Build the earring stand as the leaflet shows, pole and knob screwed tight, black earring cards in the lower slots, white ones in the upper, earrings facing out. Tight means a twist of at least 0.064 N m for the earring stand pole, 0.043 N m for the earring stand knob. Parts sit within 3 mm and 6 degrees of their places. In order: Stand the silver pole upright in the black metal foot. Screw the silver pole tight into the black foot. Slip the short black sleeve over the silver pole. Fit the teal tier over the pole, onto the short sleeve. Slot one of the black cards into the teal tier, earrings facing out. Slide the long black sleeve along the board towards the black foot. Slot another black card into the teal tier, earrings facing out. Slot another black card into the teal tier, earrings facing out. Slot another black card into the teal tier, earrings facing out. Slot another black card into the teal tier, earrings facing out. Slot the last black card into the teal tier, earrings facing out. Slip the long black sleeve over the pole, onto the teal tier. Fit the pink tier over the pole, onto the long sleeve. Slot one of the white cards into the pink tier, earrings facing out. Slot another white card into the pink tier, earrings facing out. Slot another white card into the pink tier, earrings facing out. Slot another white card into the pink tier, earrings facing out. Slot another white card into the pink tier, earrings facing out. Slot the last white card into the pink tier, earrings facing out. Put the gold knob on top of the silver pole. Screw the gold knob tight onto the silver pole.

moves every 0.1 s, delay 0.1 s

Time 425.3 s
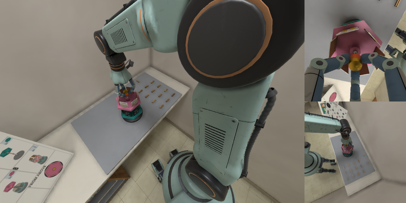C554 R466605339500600499557499418023t500481646i517510646m483510647e526515283

R499510500
R499512500499500499500
R499511499
R499508499499500500500
R500506500
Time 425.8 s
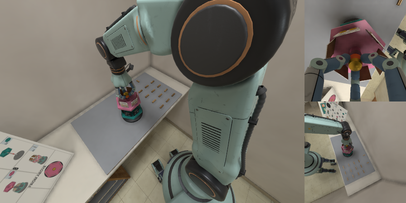C554 R466611339501600498557498418023t500481646i517510646m483510647e524516284

R500505501
R500505500
R500506500t500507498i493495497m511494495
R500507500t500508497i492494496m512493494
Rm513493494
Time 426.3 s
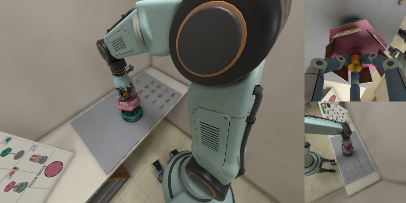C554 R465612339501600498557498418022t500482646i516510645m482510646e523516285

Rt500508497i492494497
hold
Ri488494495m510494495
R500501500500504500500
R500501500501523500500
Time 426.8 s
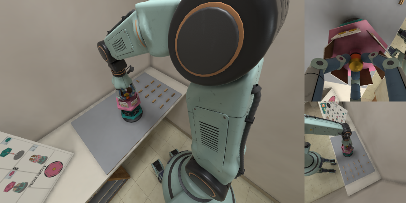C554 R466613339501600498555498417022t500481646i518510646m485510646e523517285

R499501500502544500500
R499501500501554500500
R500501501500555500500
R500501501500556499500
R500501501500556499500
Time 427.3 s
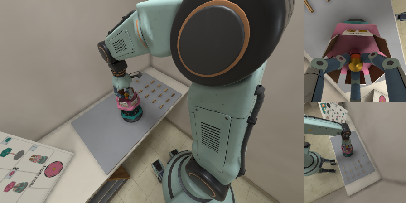C554 R466613339500600500465500406022t500481646i518510646m485510645e524516285

R500501501500555500500
R500501501500555500500i487495494m509494496
R500501501500556500500
R500501501500556500500
R501501501500556500500
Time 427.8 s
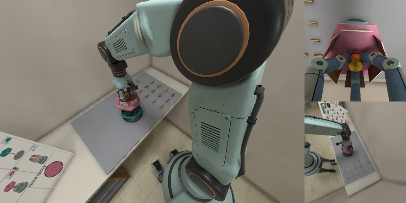C554 R466613340500600500401500483022t500481646i518510646m484510645e524516285

R501501500499556500500
R501501500499556500500
R501502500500556500500
R500502500500556500500
R500501500500556500500
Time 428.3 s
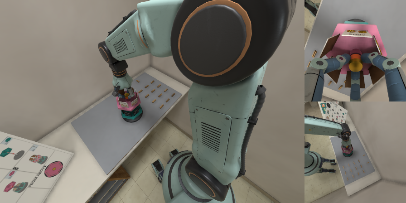C554 R466613339500600500436500577022t500481646i518510646m484509646e524516285

R501501500500555500500
R501502499500555500500
R500502499500556500500
R500501499500555500500
R500501499500556500500
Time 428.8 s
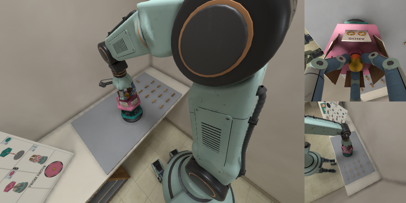C554 R466613339501600500535500594022t500481646i518510646m484509646e524516284

R500502499500555501500
R500502499500555501500
R500501500500556500500
R499502500499555500500
R499502499500556500500
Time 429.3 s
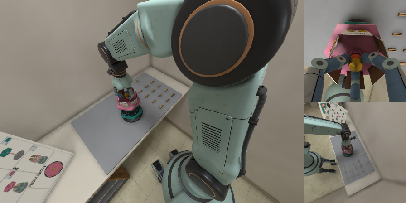C554 R466613339500600499599500516022t500481646i518510646m484509646e524516284

R499501500500555500500
R499502500500551500500
R499502500500532500500
R500501499500511500500
hold
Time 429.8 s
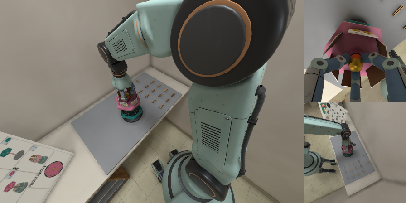C554 R466613339500600500586500449022t500481646i518510646m484510646e524516284

Rm509495496
R499502500500500499500t500506498i490496496m507496498
R499502500500499499500t500502499i497499499m502499499
R500501499500498500500t500499500i501500500m499500500
Rt500496500i503501500m497501500
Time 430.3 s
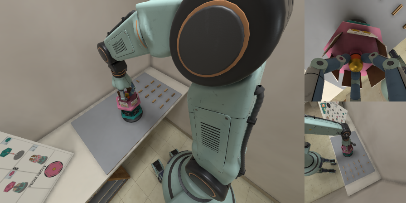C554 R466613339500600500587500450024t500481646i518511646m483510646e524516284

R500501500500495500500t500496500i503502500m497502500
R500501500500476500500
R500500500500455500500t500498500
R500500500500446500500t500498500m498501500
R500500501500445500500
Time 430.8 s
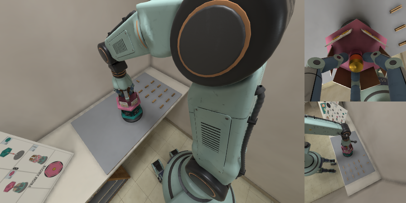C554 R466613339500600500600500504032t500476646i521513646m480512646e524516285

R500500501500443500500
R501500501500444500500
R501500500500444500500
R501500500500443500500
R500500500500443500500
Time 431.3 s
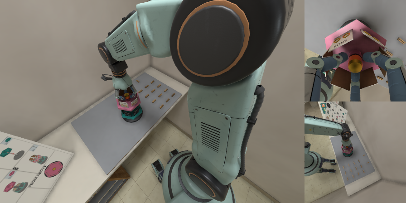C554 R466613339501600500543500590033t500475646i521513646m479512646e524516285

R500500500500444500500
R500500500500444500500
R500500500500444500500
R500500500500444500500
R500500500500443500500
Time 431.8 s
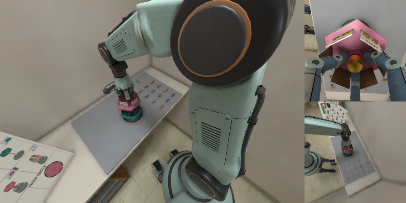C554 R466613339500600500441500581033t500475646i521513646m479512646e524516284

R500500500500444500500
R500500500500444500500
R500500500500444500500
R500500500500443500500
R500500500500444499500
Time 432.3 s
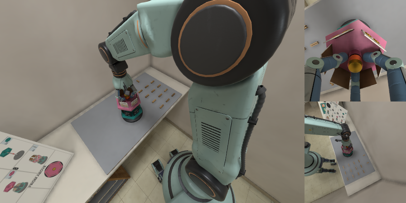C554 R466613339500600500401500487033t500475646i521513646m479512646e524516284

R500500500500444499500
R500500500500443500500
R500500500500444501500
R500500500500444500500
R500500500500443500500
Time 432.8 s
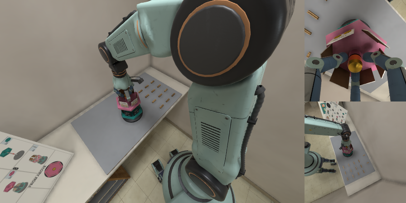C554 R466613339501600499463500407033t500475646i521513646m479512646e524516285

R500500500500443500500
R500500500501448500500
R500500500500468500500
R500500500500488500500
hold
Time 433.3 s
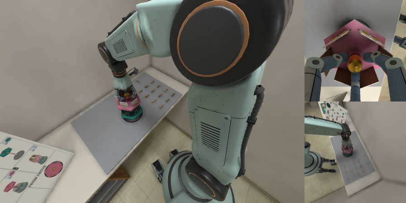C554 R466613339501600500534499406033t500475646i521513646m479512646e524516285

hold
R500500500500502500500t500505500i496498500m503498500
hold
R500500500500501500500i496498500
R500500500500505500500t500505500i496497500m503498500
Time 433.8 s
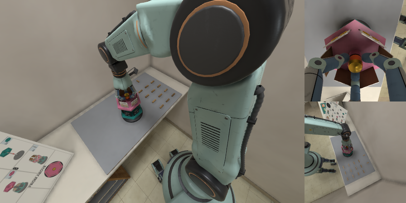C554 R466613339501600500533500406027t500479647i518511647m481511646e524516285

R500500500500524500500t500499500i499499500m503498500
R500500500500545500500t500502499i498499499m501499499
R500501500500555500500t500505498i494497497m505497498
R500501500500556500500t500509496i490495495m508495495
R500500500500557500500t500509496i489494494m510494495
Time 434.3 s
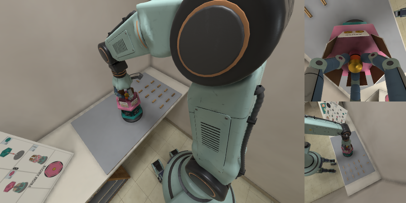C554 R466614339501600500456500410024t500481646i517510646m483511646e524516285

R500500500500556500500i489495495
R500500500500556500500m508494496
R499500500500557500500
R499500500500557500500
R500500500500557500500
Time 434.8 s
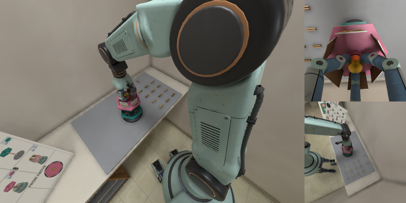C554 R466614339501600500400501495023t500481646i517510646m483510645e524516285

R500500500500557500500
R500500500500557500500
R500500500500557501500
R500500500500556501500
R500500501500556500500
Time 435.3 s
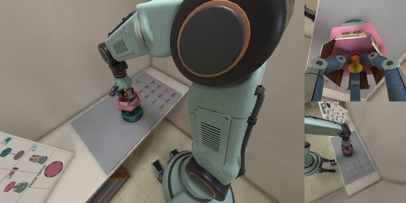C554 R466614339500600500448500586023t500481646i517510646m483510646e524516285

R500500501500556500500
R500500500500557500500
R500500500500557500500
R500500500500556500500
R500500500500557500500
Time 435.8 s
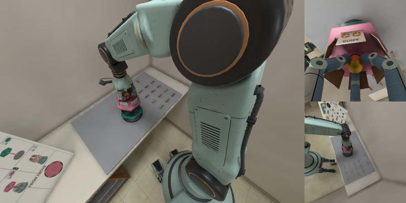C554 R466614339501600500550500587023t500481646i517510646m483510646e524516285

R500500500500557500500
R500500500500556500500
R500500500500556500500
R500500500500557500500
R500500500500557500500
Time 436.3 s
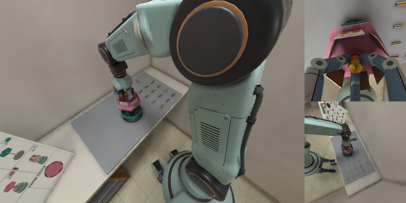C554 R466614339500600499600500497023t500481646i517510646m483510646e524516285

R500500500500552500500
R500500500500532500500
R500500500500511500500
Rt500506498i492496497m507495497
Rt500505498i494497497m505496497
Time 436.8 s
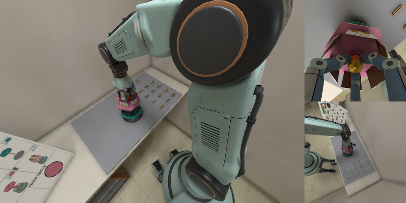C554 R466614339500600499586499449023t500481646i517510646m483510646e524516285

Rt500504498i495498498m504497498
R500500500500499500500t500501499i498499499m501499499
R500500500500498500500t500499500i501500500m499500500
Rt500497500i503501500m498501500
R500500500500496500500t500497500i503501500m498501500
R500500500500476500500i502501500m498501500
R500500500500455500500t500498500m499501500
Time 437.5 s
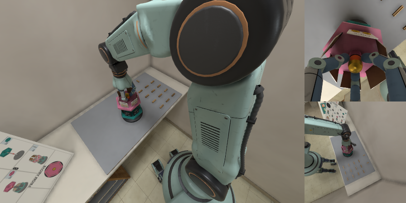C554 R466614339500600499590500457029t500478646i519511646m481511646e524516285

R500500500500445500500t500498500i501501500
R500500500500444500500i501501500m499501500
R500500500500444500500m499501501
R500500500500444500500
R500500500500443500500m499500501
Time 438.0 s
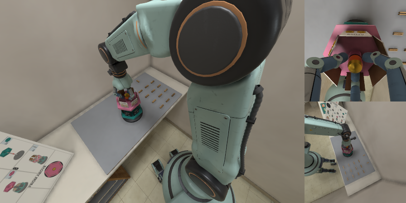C554 R466614339501600499583500555033t500476646i521512646m479513646e524516285

R500499500500443500500i501500500
R500499500500444500500
R500500500500444500500
R500501500500444500500
R500500500500443500500
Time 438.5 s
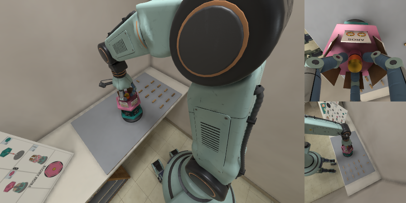C554 R466614339501600500491500600034t500476646i522512646m478512647e524516285

R500500500500444500500
R500500500499444500500
R500500500499443500500
R500500500500443500500
R500500500501443500500
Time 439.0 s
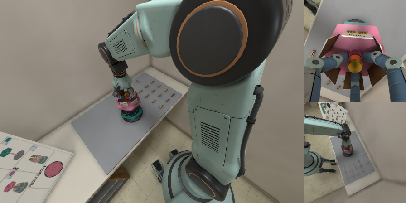C554 R466614339500600499408501540034t500476646i522512646m478512647e524516285

R500500500500444500500
R500500500500444500500
R500500500500444500500
R500500500500443500500
R500500500500443500500
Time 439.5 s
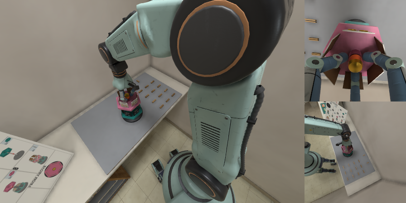C554 R466614339500600499421500439034t500476646i522512646m478512647e524516285

R500500500500443500500
R500500500500444500500
R500500500500443500500
R500500500501447500500
R500500500501468500500
